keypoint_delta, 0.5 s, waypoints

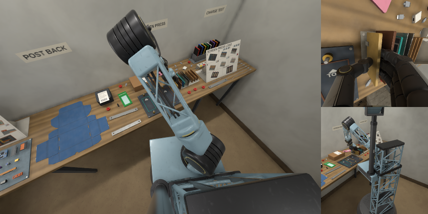R 118 740 744, 44 86 25, 76 -50 41, 4, tips 0 -16 175, 30 11 178, 0 11 178, -30 11 178. Base. Camera 805, 0 85 53, 100 0 0

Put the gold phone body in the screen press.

R488456481501499501494504497t500512495i500493497m500493497r500493497 B500500500
